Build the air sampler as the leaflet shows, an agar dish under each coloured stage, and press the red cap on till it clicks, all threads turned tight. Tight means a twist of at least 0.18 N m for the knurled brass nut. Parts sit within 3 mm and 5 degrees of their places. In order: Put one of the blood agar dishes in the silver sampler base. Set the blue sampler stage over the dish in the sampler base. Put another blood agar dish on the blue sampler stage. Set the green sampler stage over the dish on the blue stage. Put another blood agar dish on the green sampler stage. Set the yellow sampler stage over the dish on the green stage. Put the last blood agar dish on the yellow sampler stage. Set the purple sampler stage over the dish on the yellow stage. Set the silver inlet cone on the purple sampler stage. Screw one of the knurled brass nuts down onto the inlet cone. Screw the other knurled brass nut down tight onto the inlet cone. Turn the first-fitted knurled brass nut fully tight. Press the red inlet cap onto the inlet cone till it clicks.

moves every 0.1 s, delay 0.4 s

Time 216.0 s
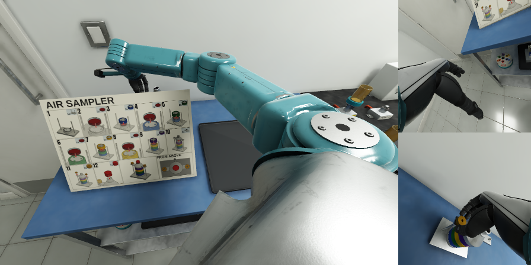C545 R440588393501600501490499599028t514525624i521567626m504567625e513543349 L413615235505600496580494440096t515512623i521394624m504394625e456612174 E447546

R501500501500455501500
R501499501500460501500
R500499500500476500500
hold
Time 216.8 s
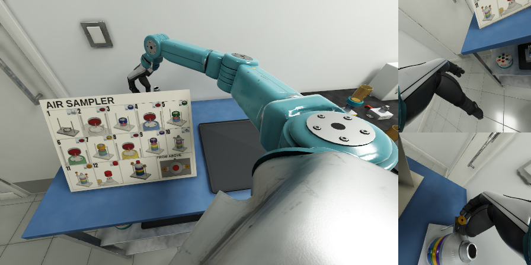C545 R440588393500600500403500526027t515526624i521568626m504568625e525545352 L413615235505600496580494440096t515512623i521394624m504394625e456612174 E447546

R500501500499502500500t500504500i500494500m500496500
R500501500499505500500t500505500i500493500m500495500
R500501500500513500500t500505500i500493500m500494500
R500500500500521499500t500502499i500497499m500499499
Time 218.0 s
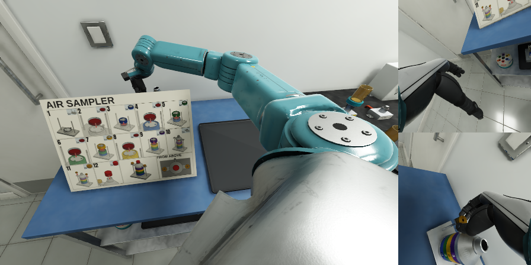C545 R440588393501600499440501580018t515531624i522563625m504564625e524544352 L413615235505600496580494440096t515512623i521394624m504394625e456612175 E447546

R501499501501537500500
R501500500500519500500
hold
hold
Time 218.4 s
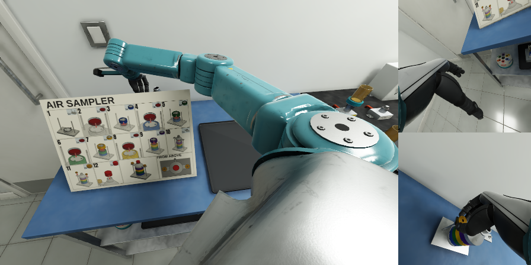C545 R440588393500600500512500599018t516530624i522562625m504563625e507543346 L413615235505600496580494440096t515512623i521394624m504394625e456612175 E447546

hold
Rt501510497i499494498m500497498
Rt500501500i500499500m500499500
Rt500499500i500501500m500501500
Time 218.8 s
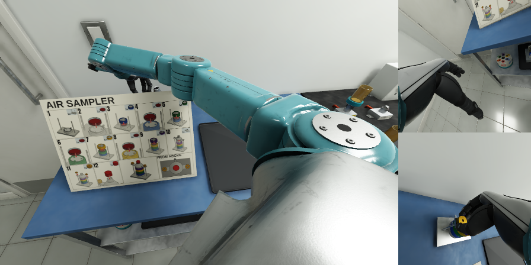C545 R440588393500600500545500589018t515530624i522562625m504563625e495542340 L413615235505600496580494440096t515512623i521394624m504394625e456612174 E447546

Rt500499500i500501500m500502500
R500500500t500498500i500502500m500502500
Rt500498500i500502500m500503500
Rt500494500i500507500m500505500
Rt500495500i499506500
Rt500497500m500503500
hold
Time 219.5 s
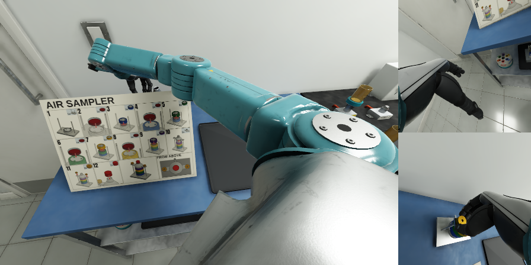C545 R440588393500600500545500589024t515527624i522564626m504566625e495542340 L413615235505600496580494440096t515512623i521394624m504394625e456612174 E447546

R500495500
R500486500
R500477500
R500471500t500501500
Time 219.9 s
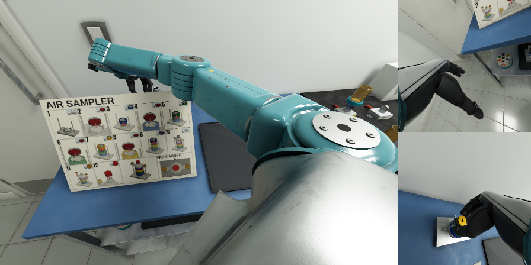C545 R440588393500600500544500590034t515522624i521571626m504570625e495542340 L413615235505600496580494440096t515512623i521394624m504394625e456612174 E447546

R505470501
R516473504
R529481508e532492518
R543493511
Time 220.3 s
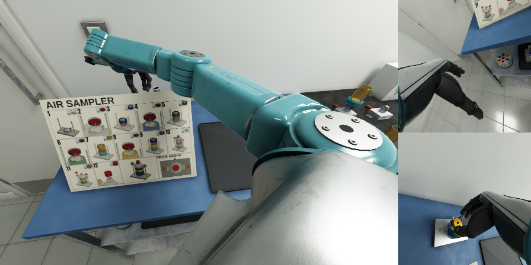C545 R440581393500600500544500590034t515522624i521571626m504571625e495540340 L413615235505600496580494440096t515512623i521394624m504394625e456612174 E447546

R551503513
R554509514
R553512513
R553514512
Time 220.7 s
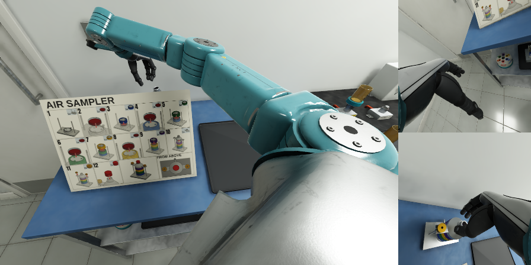C545 R448571396500600500544500590033t515523624i521571626m504571625e502535344 L413615235505600496580494440096t515512623i521394624m504394625e456612174 E447546

R553515512
R553514511e551502500
R553514509
R554514508
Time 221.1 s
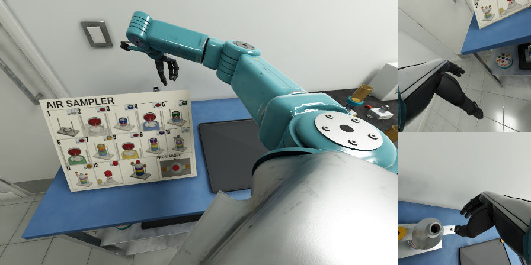C545 R471575402500600500544500590033t515523624i521571626m504571625e525538352 L413615235505600496580494440096t515512623i521394624m504394625e456612174 E447546

R554514507
R554514506
R554515505
R554515503
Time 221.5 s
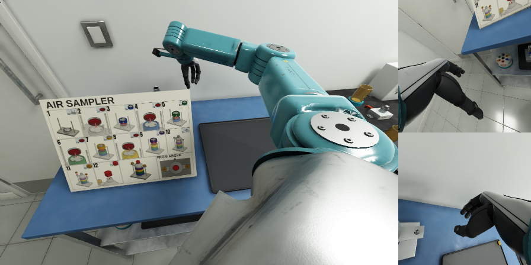C545 R494581406500600500544500590033t515523624i521571626m504571625e547540353 L413615235505600496580494440096t515512623i521394624m504394625e456612175 E447546

R554514501
R554514500
R554514498
R554514496500499500500
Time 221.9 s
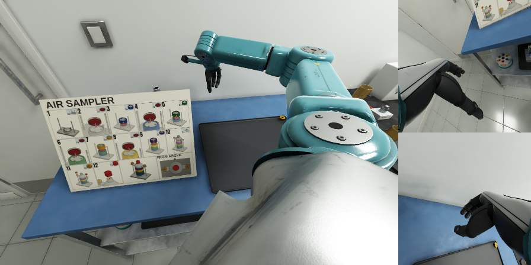C545 R518588409500600500544500590033t515523624i521571626m504571625e567540348 L413615235505600496580494440096t515512623i521394624m504394625e456612174 E447546

R554514494e530489474
R554514491e527492474
R553514490
R553514488
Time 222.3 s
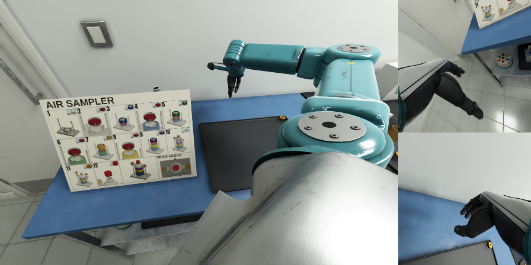C545 R541594408500600500544500590033t515523624i521571626m504571625e583536339 L413615235505600496580494440096t515512623i521394624m504394625e456612174 E447546

R553515488
R552514488
R553515488
R552516488e512497479
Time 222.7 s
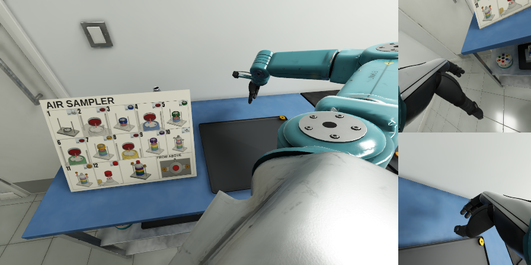C545 R564600405500600500543500590033t515523624i521571626m504571625e595532327 L413615235505600496580494440096t515512623i521394624m504394625e456612175 E447546

R547517489
R537518491
R526516494
R514512497
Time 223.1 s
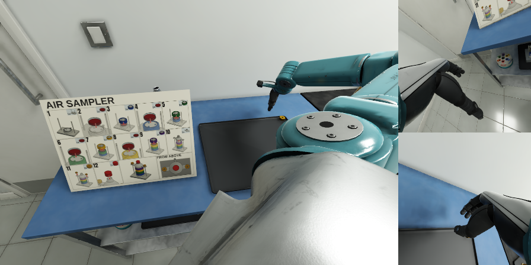C545 R587607400500600500543500590033t515523624i521571626m504571625e602527317 L413615235505600496580494440096t515512623i521394624m504394625e456612174 E447546

R505508499
hold
hold
hold
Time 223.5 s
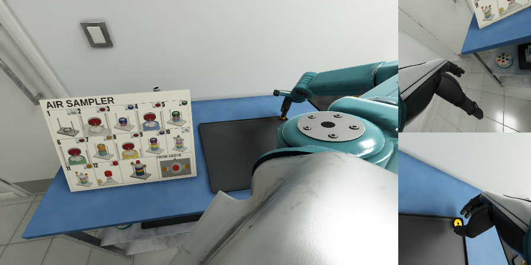C545 R601614396500600500543500590033t515523624i521571626m504571625e605528313 L413615235505600496580494440096t515512623i521394624m504394625e456612174 E447546

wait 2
R500505500
R500509500
R499510500
R499507500
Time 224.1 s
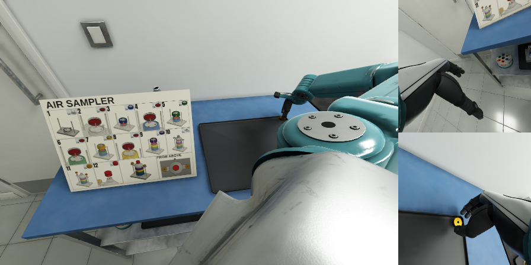C545 R602615396500600500544500590033t515523624i521571626m504571625e604528313 L413615235505600496580494440096t515512623i521394624m504394625e456612174 E447546

R499504498
R498501496
R498500494
R497500493
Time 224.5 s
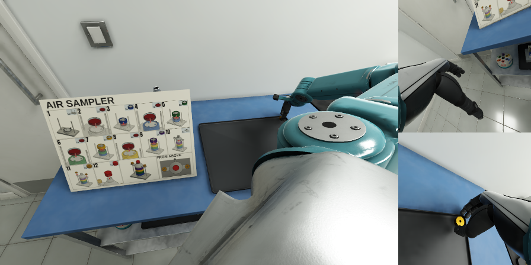C545 R601618396500600500543500590033t515523624i521571626m504571625e604530314 L413615235505600496580494440096t515512623i521394624m504394625e456612174 E447546

R497500492i500497499
R496500492i500495499
R496501492i500493499
R497501492i499491498
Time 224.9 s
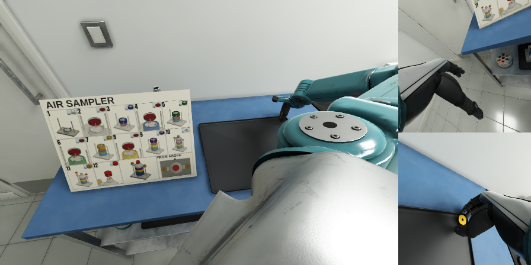C545 R601619395500600500543500590034t515523624i521573626m504571625e604530314 L413615235505600496580494440096t515512623i521394624m504394625e456612174 E447546

R499500496i499489498
R501500500i498488498
Ri499488498
Ri499492498
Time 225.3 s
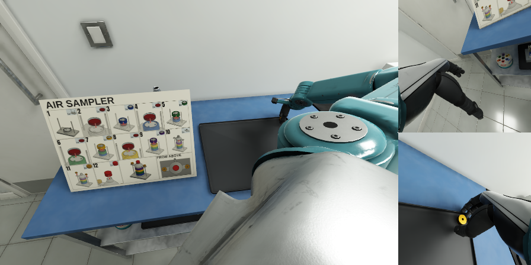C545 R599619392500600500543499590036t515523624i522577626m504571625e605529312 L413615235505600496580494440096t515512623i521394624m504394625e456612174 E447546

Ri500499500
hold
Ri500505501
Ri500505501
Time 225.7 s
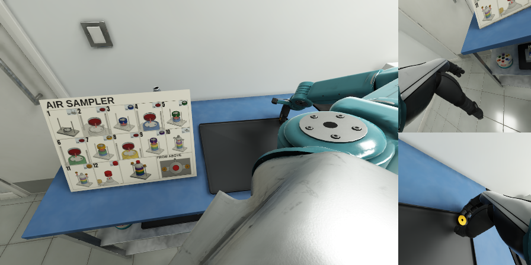C545 R599619392500600500544500590031t515523624i521567624m504571625e605529312 L413615235505600496580494440096t515512623i521394624m504394625e456612175 E447546

hold
hold
R499501498i501503501
R498501496i501503501
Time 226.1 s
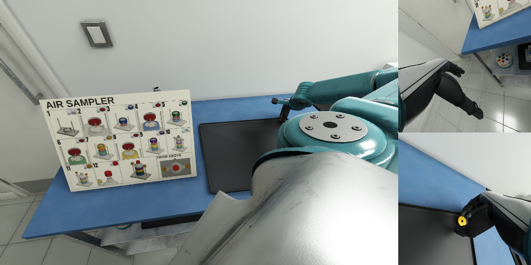C545 R599619392500600500544500590031t515523624i521567624m504571625e605529312 L413615235505600496580494440096t515512623i521394624m504394625e456612174 E447546

R497500494
R497500494
R497500494
R498500495i500499500
R500501498
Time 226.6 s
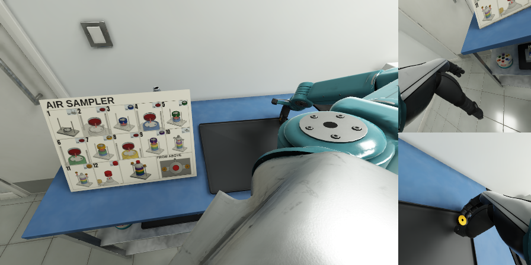C545 R599619391500600500543500590033t515523624i521571626m504571625e606529311 L413615235505600496580494440096t515512623i521394624m504394625e456612174 E447546

R502502500
R502503501
R501504501
hold
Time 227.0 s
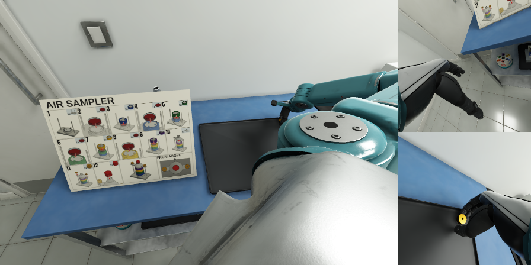C545 R598619388500600500544500590033t515523624i522572626m504571625e606529309 L413615235505600496580494440096t515512623i521394624m504394625e456612174 E447546

R500501500
hold
hold
hold
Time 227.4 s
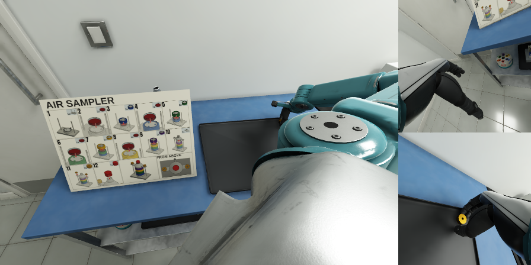C545 R598620389500600500543500590033t515523624i522571626m504571625e606529310 L413615235505600496580494440096t515512623i521394624m504394625e456612175 E447546

Rt500505500i500493500m500495500
hold
Rt500505500i500498499m500495500
Rt500505500m500495500
Rt500505500m500495500
Rt500500499i499500500m500499500
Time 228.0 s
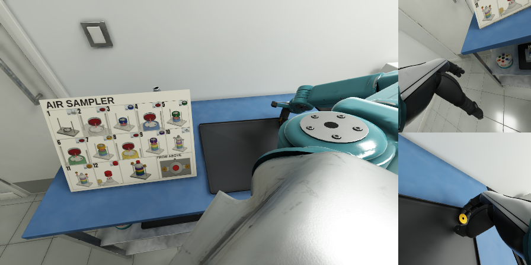C545 R598620389500600500544500590031t515524624i522569626m504570625e606530310 L413615235505600496580494440096t515512623i521394624m504394625e456612174 E447546

Rt500504499i499496500m500498499
Rt501510497i499493499m500497498
Rt501514496i500491498m500495498
Rt500510497i500495498m500497498
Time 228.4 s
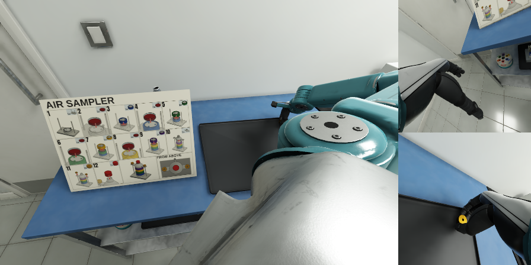C545 R598620389500600500544500590021t515530625i522567625m504564626e606530310 L413615235505600496580494440096t515512623i521394624m504394625e456612175 E447546

R499494500t500510497i500494498m501496498
R498485500
R490476501500498500500
R475471502500496500500e501491495
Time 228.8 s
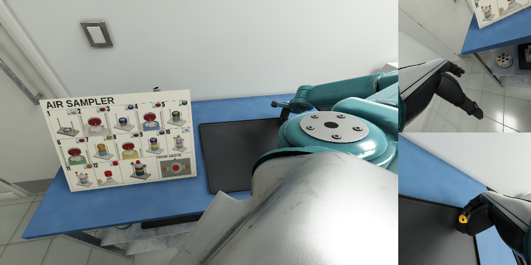C545 R599620388500600500544500590019t516531624i521565625m504564625e606530310 L413615235505600496580494440096t515512623i521394624m504394625e456612174 E447546

R462472503500492500500e500494498
R453477504500486500500t500511497i499493498m500495499
R450483504500482500500t501513497i499492498
R449486505500481501500t501514496i499491498m500494498
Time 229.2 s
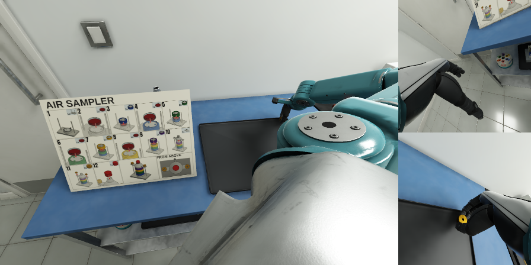C545 R597615389500600500542500591019t515531624i521565625m504564625e606527308 L413615235505600496580494440096t515512623i521394624m504394625e456612175 E447546

R449488505500481501500
R448488504500481500500i500490497
R448488504500481500500
R449488505500481500500e490508519
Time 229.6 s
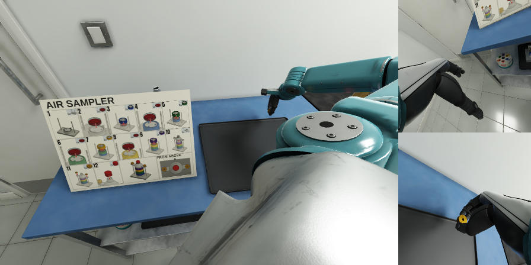C545 R578605390501600500525500597019t515531624i521565625m504564625e606524309 L413615235505600496580494440096t515512623i521394624m504394625e456612174 E447546

R449488504500480500500
R449488504500480501500
R449489504500481501500t500512497i499493498
R449488505500481500500t500509497i499494498m500495498
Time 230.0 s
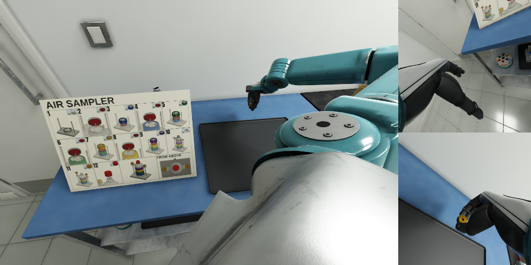C545 R556599392500600500497500600018t515531624i521564625m504564625e602524316 L413615235505600496580494440096t515512623i521394624m504394625e456612174 E447546

R449488505500481500500
R449488504500481500500t501512496i500493498
R448488504500481501500t501514496i500492498
R449488505500481501500t501515496m501495498
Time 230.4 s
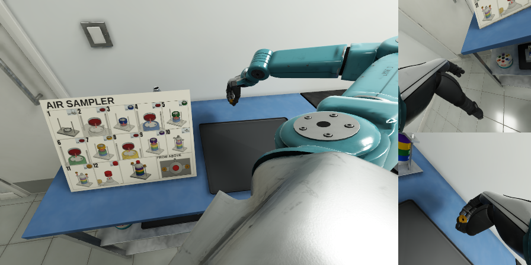C545 R534594393500600500468500595018t515531624i521564625m504564625e596528325 L413615235505600496580494440096t515512623i521394624m504394625e456612174 E447546

R449488505500481500500i499491498
R449488504500481500500
R448489504501482500500i499491497m500494498
R448490504501483500500
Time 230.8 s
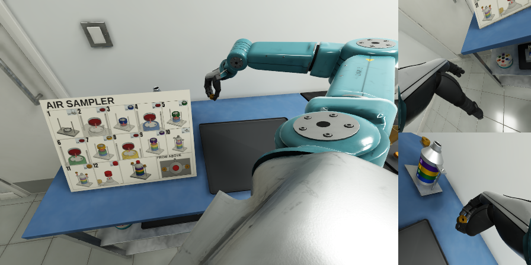C545 R512589395500600500443500582018t515531624i521564625m504563625e586533336 L413615235505600496580494440096t515512623i521394624m504394625e456612174 E447546

R452494504500486500500
R460499504500492501500t500510497i500494498m501496498e464505512
R472503502500496501500m501496499
R485505501
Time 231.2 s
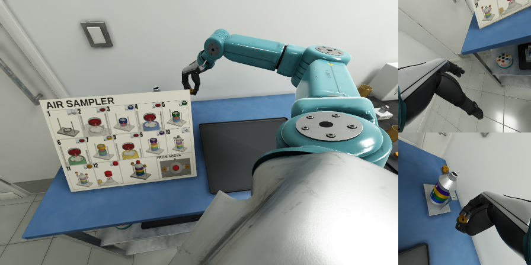C545 R489584397500600500422500563018t515531624i521564625m504563625e571540346 L413615235505600496580494440096t515512623i521394624m504394625e456612174 E447546

R494506500501500500500
hold
hold
hold
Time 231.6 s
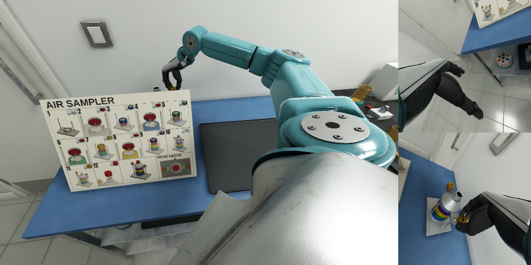C545 R472583398500600500414500551019t515531624i521564625m504564625e556543351 L413615235505600496580494440096t515512623i521394624m504394625e456612174 E447546

hold
hold
R501502500
R501505500
R501506500
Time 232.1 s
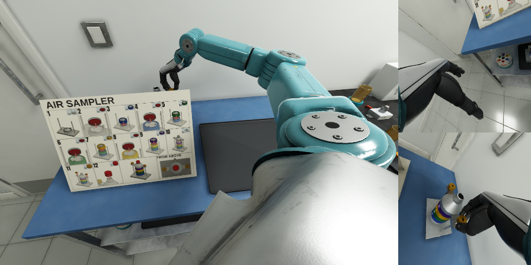C545 R471585398500600500414499551019t515531624i521564625m504564626e554543351 L413615235505600496580494440096t515512623i521394624m504394625e456612174 E447546

R500505500
R500504500
R500504500
hold
hold
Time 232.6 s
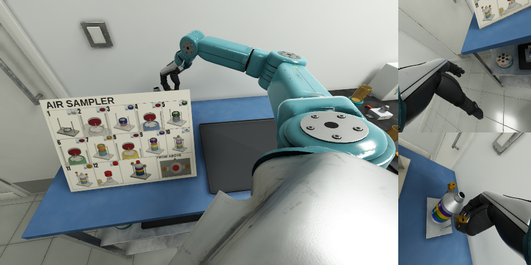C545 R471586398500600500414500551019t515531624i521564625m504564626e555544351 L413615235505600496580494440096t515512623i521394624m504394625e456612174 E447546

hold
hold
hold
R500501500500506500500
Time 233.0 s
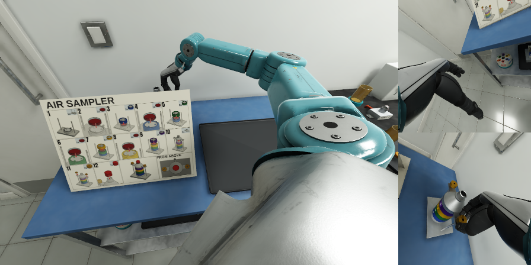C545 R471588398500600501414499551019t515530624i521564625m504563626e555544351 L413615235505600496580494440096t515512623i521394624m504394625e456612175 E447546

R500501500500514500500
R500501500499528499500t501511497m500495498
R500501500499541500500t502513497i499493499
R499501501500548500500t502514496i499492498m500494497
R499501501500549500500i499491498
R499501501500549500500i500491497
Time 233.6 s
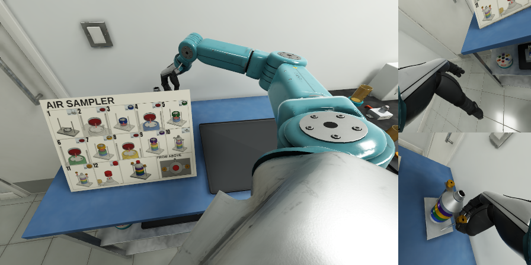C545 R471588398500600500422500563019t515531624i521564625m504564626e555544351 L413615235505600496580494440096t515512623i521394624m504394625e456612175 E447546

R499501501500549500500e458501503
R500501501500549500500
R500501501500549500500
R500501501500549500500
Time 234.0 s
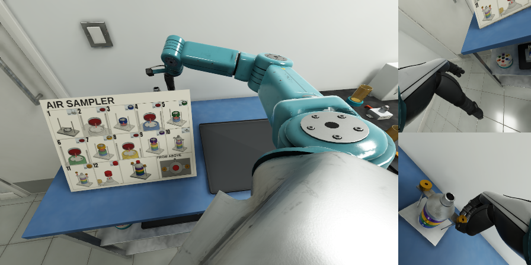C545 R470588398500600500480500598018t516531624i521564625m504563625e548546352 L413615235505600496580494440096t515512623i521394624m504394625e456612175 E447546

R500501501500548499500
R500501501500542499500e452493488
R500501501500536499500e457486487
R500500501501531500500
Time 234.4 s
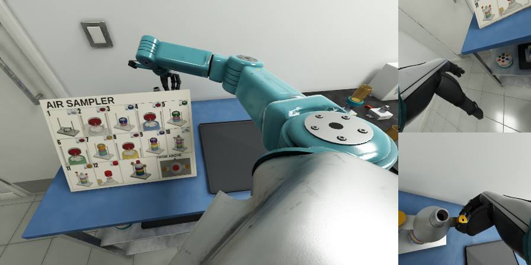C545 R470588399499600500550501586018t515530624i522563625m504563625e530546352 L413615235505600496580494440096t515512623i521394624m504394625e456612175 E447546

R500500501501518500500
R500500500500506500500
hold
Rt502510497i499495499m500496499
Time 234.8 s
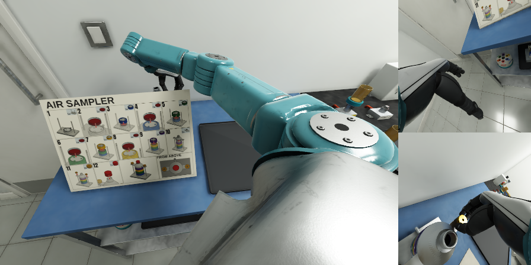C545 R470588399500600500590500543018t515530624i522563625m504563625e509544347 L413615235505600496580494440096t515512623i521394624m504394625e456612175 E447546

Rt501507498i499497499m500497499
Rt500502500i500499500m500499500
R500501501500499500500t500499500i501500500m500500499
R500501500500497500500t500499500i500501500m500501500
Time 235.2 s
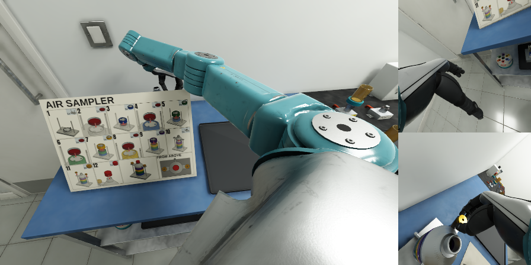C545 R470588399500600500594500533018t515530624i522564625m504563625e503542344 L413615235505600496580494440096t515512623i521394624m504394625e456612175 E447546

R500501500500493500500t500498500i500502500m500502500
R500500500500486500500m500502500
R500500500500476500500e530501513
R500500500500464500500i500499500
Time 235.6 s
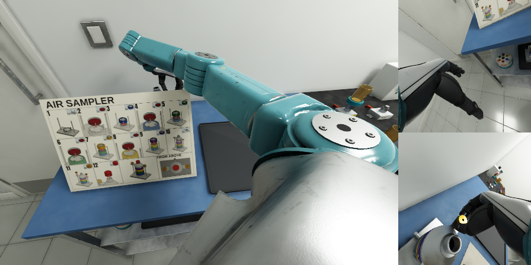C545 R470588399500600500594500534021t515529624i522565625m504564625e503542345 L413615235505600496580494440096t515512623i521394624m504394625e456612175 E447546

R501500499500455500500
R501500499500452500500t500499500i499500500m500501500
R500500499499451500500i500501500e551497506
R500500499499451500500t500499500
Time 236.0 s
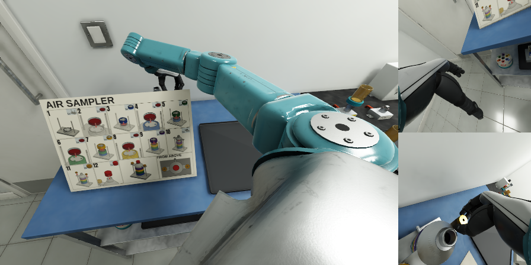C545 R470588399500600501581499558024t515527624i522567625m504566625e511543348 L413615235505600496580494440096t515512623i521394624m504394625e456612175 E447546

R500500499499451500500
R500500499500451501500
R500499500500451501500i500501500
R501499500499451501500
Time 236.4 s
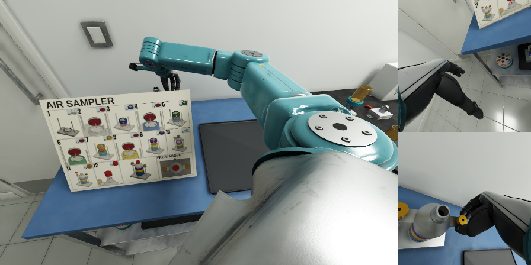C545 R470588399501600500523499597026t515526624i521566625m504567625e533544353 L413615235505600496580494440096t515512623i521394624m504394625e456612174 E447546

R501499500499451500500
R500500501500453501500
R500500502500455501500i499499500e498499501
R501499502500455500500
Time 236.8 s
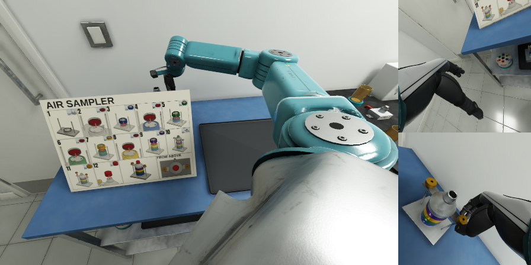C545 R471588398501600501452500588026t515526624i522567625m504567625e550543352 L413615235505600496580494440096t515512623i521394624m504394625e456612174 E447546

R500499501500455500500
R499500499500467501500
hold
R500499500500497500500
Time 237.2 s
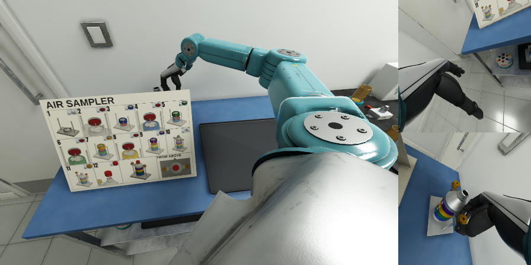C545 R471588398501600500408500538027t515526624i521568625m504567625e554542351 L413615235505600496580494440096t515512623i521394624m504394625e456612174 E447546

R500500500
R500500500t500501500i500499500
R500499500500501500500t500505500i500495500m500496500
R500497499500504500500
